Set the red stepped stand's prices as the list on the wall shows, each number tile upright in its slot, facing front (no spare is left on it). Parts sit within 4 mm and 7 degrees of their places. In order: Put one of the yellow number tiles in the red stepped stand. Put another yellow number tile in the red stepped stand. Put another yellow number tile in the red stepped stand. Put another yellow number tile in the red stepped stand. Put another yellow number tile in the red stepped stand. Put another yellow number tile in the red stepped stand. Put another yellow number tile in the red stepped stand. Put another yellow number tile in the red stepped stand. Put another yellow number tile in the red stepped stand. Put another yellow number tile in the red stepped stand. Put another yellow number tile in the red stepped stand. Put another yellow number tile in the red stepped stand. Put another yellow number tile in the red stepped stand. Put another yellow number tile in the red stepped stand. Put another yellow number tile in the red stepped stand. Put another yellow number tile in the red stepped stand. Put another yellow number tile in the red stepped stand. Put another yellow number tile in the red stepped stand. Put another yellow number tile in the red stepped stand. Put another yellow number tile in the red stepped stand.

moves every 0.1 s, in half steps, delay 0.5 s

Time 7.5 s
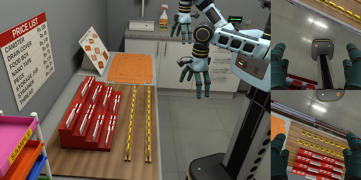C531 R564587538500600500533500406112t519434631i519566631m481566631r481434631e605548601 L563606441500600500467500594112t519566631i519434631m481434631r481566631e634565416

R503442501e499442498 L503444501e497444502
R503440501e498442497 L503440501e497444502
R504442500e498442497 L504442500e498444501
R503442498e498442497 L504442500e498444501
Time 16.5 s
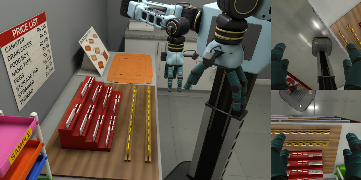C531 R541606446503600492498492400112t519434631i519566631m481566631r481434631e497546513 L552570368500600500427500568112t519566631i519434631m481434631r481566631e628527379

R486568512491548489500t500511500i500489500m500489500r500511500
R484568513491550489500t500512500i500488500m500488500r500512500
R484568513491550489500t500512500i500489500m500489500r500511500
R484566513491550489500t500512500i500489500m500489500r500511500
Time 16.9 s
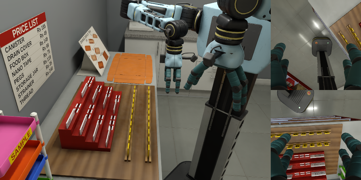C531 R541610446504599490489491401094t519445631i519555632m481555632r481445632e497548515 L553570368500600500427500568112t519566631i519434631m481434631r481566631e628527379

R485568515492550490500t500512500i500488500m500488500r500512500e504526532
R484568516492550490500t500512500i500488500m500488500r500512500
R483568514491550489500t500512500i500488500m500488500r500512500
R483568514491550489500t500511500i500487500m500487500r500513500
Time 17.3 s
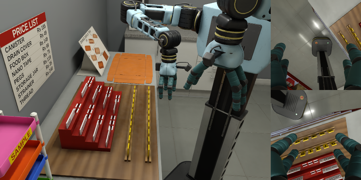C531 R538621448507599485463488408069t519458631i519544631m481544631r481456631e496554521 L552570368500600500427500568112t519566631i519434631m481434631r481566631e628527379

R481568515491550489500t500506500i500489500m500489500r500511500
R482568517492548490500t500504500i500494500m500494500r500506500
R482566517492548490500t500504499i500495499m500495499r500505499
R480568518492550490500t500510497i500486495m500486495r500514495
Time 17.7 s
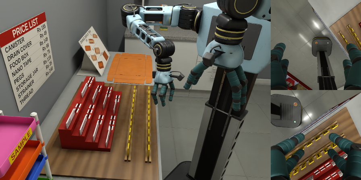C531 R535632450507597478437488423042t519473631i519531631m481531631r481469631e497559527 L552570368500600500427500568112t519566631i519434631m481434631r481566631e628527378

R480568518491550489500t500500499i500498500m500498500r500502500
R481568520491550489500t500497501
R483568519491548489500
R481568520491550489500
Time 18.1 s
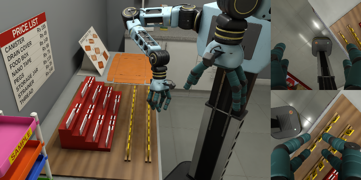C531 R532643452507596472418490444019t519483631i519518632m481518632r481482632e498564532 L552570368500600500427500568112t519566631i519434631m481434631r481566631e628527378

R483566519492548490500
R485556515493542492500i500501500m500501500r500499500e505522502
R489544513494532494500
R493526508497520495500
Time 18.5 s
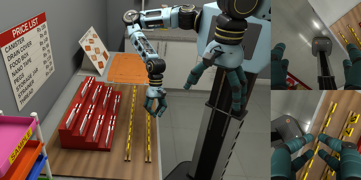C531 R528656455503594466404494473013t519485631i519514631m481514631r481486631e500570537 L552570368500600500427500568112t519566631i519434631m481434631r481566631e628527378

hold
hold
hold
hold
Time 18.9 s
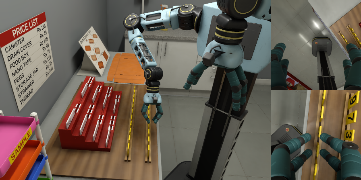C531 R525666457500593462400498496016t519484631i519516631m481516631r481484631e502573538 L552570368500600500427500568112t519566631i519434631m481434631r481566631e628527378

hold
hold
R505498502
hold
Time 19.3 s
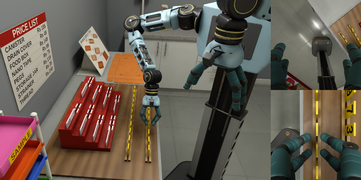C531 R524669458499592461400501505016t519484631i519516631m481516631r481484631e502574538 L552570368500600500427500568112t519566631i519434631m481434631r481566631e628527378

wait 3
Re503508505
Re511520517
Re520532528
Re526538531
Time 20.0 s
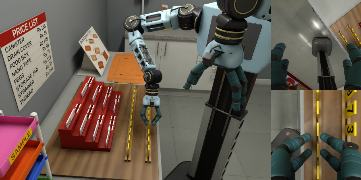C531 R524669458499592461400501505016t519484631i519516631m481516631r481484631e502574538 L552570368500600500427500568112t519566631i519434631m481434631r481566631e628527378

Re530542534
Re534542532
Re535544531
Re540546531
Re544548530
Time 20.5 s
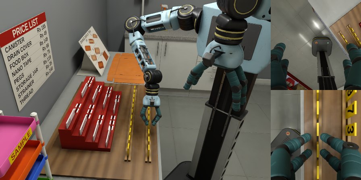C531 R524669458499592461400501505016t519484631i519516631m481516631r481484631e503577540 L552570368500600500427500568112t519566631i519434631m481434631r481566631e628527379

R500498500e550552529
Re559556529
Re568562528
Re581568526
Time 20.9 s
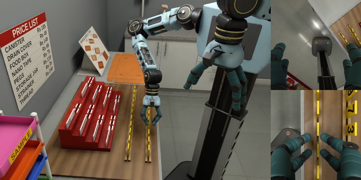C531 R524669458499592462400501505016t519484631i519516631m481516631r481484631e509583546 L552570368500600500427500568112t519566631i519434631m481434631r481566631e628527379

R501500502499502503500e596574520
Re610578512
R499500503e624580500
Re635580487
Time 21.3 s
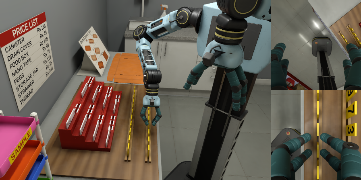C531 R524669458499592461400501504016t519484631i519516631m481516631r481484631e516591550 L552570368500600500427500568112t519566631i519434631m481434631r481566631e628527379

Re643576469
R500500504e646566454
Re614548455
hold
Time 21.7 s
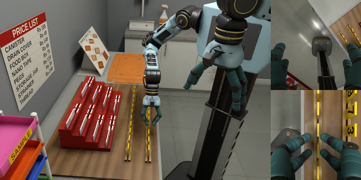C531 R524669458499592461400501504016t519484631i519516631m481516631r481484631e530603554 L552570368500600500427500568112t519566631i519434631m481434631r481566631e627527379

hold
hold
hold
hold
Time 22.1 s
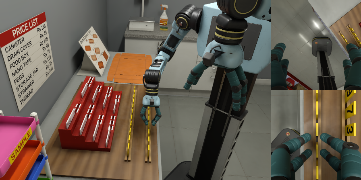C531 R524669458499592461400501504016t519484631i519516631m481516631r481484631e553615551 L552570368500600500427500568112t519566631i519434631m481434631r481566631e627527379

R500518500t500503500i500497500m500497500r500503500
R500536500t500506500i500495500m500495500r500505500
R500538500i500495500m500495500r500505500
R500524500t500506500i500495500m500495500r500505500
